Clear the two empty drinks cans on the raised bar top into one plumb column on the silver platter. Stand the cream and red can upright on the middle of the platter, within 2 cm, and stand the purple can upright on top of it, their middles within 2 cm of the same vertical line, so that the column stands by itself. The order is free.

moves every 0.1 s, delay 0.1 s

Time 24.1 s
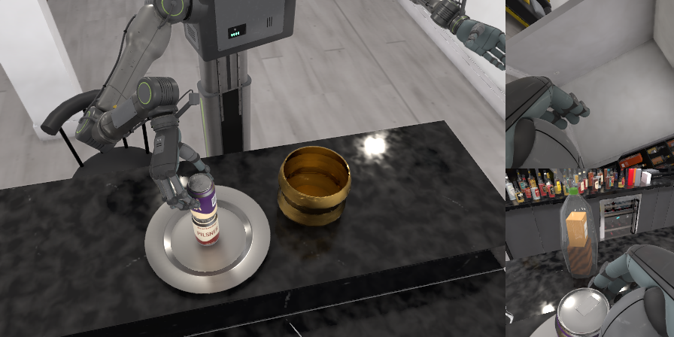C550 R466693396556580479465500406063t519514648i526595649m505595649r486589645l468605630e386707461 L671673510474492404405486527114t518513647i525376648m505376649r485375645l467377622e640688651

R491497504t500493500i500509500m500509500r500512500l499508497
R484493506t499490500i499511500m500511500r500517500l500509497
R476489509t499490500i499511500m500511500r500516500l500509496
R467482512t500489500i500511500m500511500r500514499l500509496
R459477516t500489500i500511500m500511500r500512499l499509495
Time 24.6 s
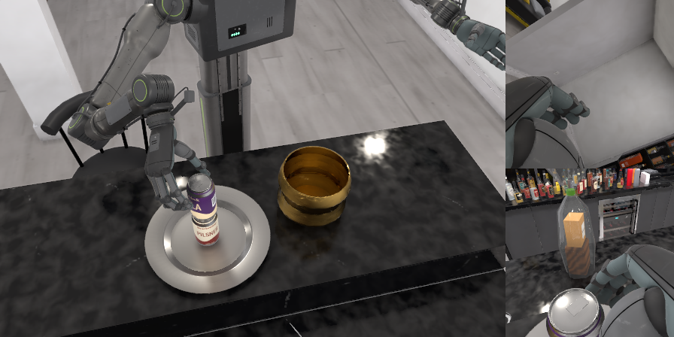C550 R462692397556580479465500406086t518503648i525607649m504607649r485607645l468614627e380703462 L671673510474492404405486527114t518513647i525376648m505376649r485375645l467377622e640688651

R457475517
R458475516t500497500
R462476515
R466478514l499504498
R469479513
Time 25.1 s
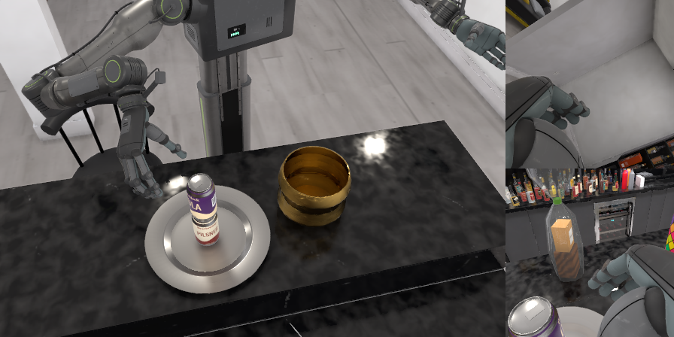C550 R446683403556580479465500406108t518492648i525618649m504618649r485619644l468619624e354678472 L671673511474492404405486527114t518513647i525376648m505376649r485375645l467377622e640688651

R475482511
R480485509l500501500
R487490506l500499501
Rl500498501
hold
